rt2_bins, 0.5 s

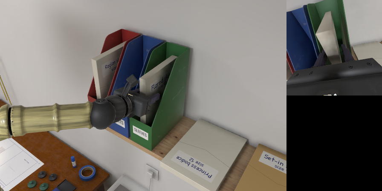R 565 -208 1705, 96 0 -27, 0 -100 0, 46. Camera 12 -607 2195, 64 49 -59, 60 -80 -1

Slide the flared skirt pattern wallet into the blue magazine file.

0 130 128 104 128 128 128 149
